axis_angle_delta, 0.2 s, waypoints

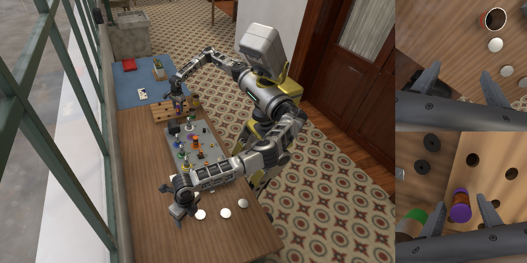R 364 -427 70, 0 0 -100, 45 -90 0, 52. L 592 363 193, 0 0 -100, -90 -44 0, 68. Base. Camera 697 768 1020, -27 -68 -69, -92 38 -2

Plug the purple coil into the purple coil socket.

right position: 0.0 0.0 0.0; gripper: 1.2
